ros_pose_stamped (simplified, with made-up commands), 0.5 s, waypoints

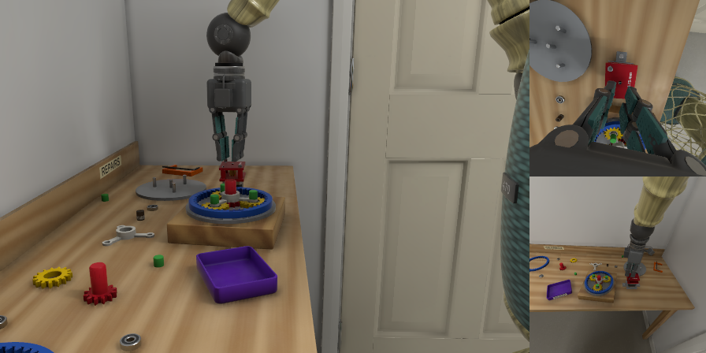R 667 -250 108, 0 3 -100, -100 1 0, 19. Camera 392 642 295, 21 -94 -25, -98 -22 0
pose: {position: {x: 0.6671, y: -0.2497, z: 0.1082}, orientation: {x: -0.705, y: 0.709, z: 0.010, w: 0.009}}
gripper: {position: 0.0188}

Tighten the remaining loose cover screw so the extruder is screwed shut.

pose: {position: {x: 0.6917, y: -0.2744, z: 0.1077}, orientation: {x: -0.968, y: 0.249, z: -0.012, w: -0.001}}
